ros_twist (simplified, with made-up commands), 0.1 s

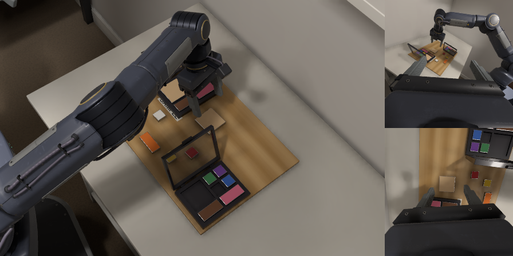R 646 -79 110, 10 -27 -96, -94 -34 0, 73. L 364 253 320, 47 -84 -26, -80 -53 27, 110. Base. Camera 259 -639 1110, 27 44 -86, 87 -49 3

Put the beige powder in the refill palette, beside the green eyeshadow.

right_twist: {linear: {x: 0.023, y: 0.013, z: -0.118}, angular: {x: 0.14, y: 0.02, z: -0.39}}
right_gripper: {position: 0.073}
left_twist: {linear: {x: 0.000, y: 0.000, z: 0.000}, angular: {x: 0.00, y: 0.00, z: 0.00}}
left_gripper: {position: 0.110}
cmd_vel: {linear: {x: 0.000, y: 0.000}, angular: {z: 0.00}}
